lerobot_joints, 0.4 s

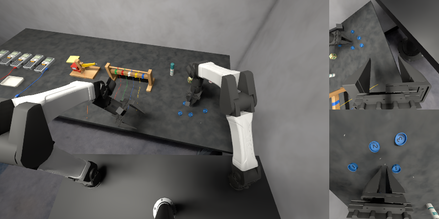R joints 17 49 68 64 92 47, 465 -149 28, 0 -4 -100, 49 87 -4, 12. L joints 9 3 121 55 49 67, 291 119 160, -9 -65 -76, -85 44 -28, 75. Camera 22 1 691, 52 1 -85, 1 -100 0
{"right_j1.pos": 17.1, "right_j2.pos": 49.2, "right_j3.pos": 68.2, "right_j4.pos": 63.5, "right_j5.pos": 92.4, "right_j6.pos": 46.7, "right_grip.pos": 16, "left_j1.pos": 9.1, "left_j2.pos": 2.9, "left_j3.pos": 121.1, "left_j4.pos": 54.7, "left_j5.pos": 49.1, "left_j6.pos": 66.8, "left_grip.pos": 100}

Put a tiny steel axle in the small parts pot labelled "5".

{"right_j1.pos": 16.8, "right_j2.pos": 49.3, "right_j3.pos": 70.1, "right_j4.pos": 60.3, "right_j5.pos": 91.4, "right_j6.pos": 46.6, "right_grip.pos": 16, "left_j1.pos": 9.1, "left_j2.pos": 2.9, "left_j3.pos": 121.1, "left_j4.pos": 54.7, "left_j5.pos": 49.1, "left_j6.pos": 66.8, "left_grip.pos": 100}
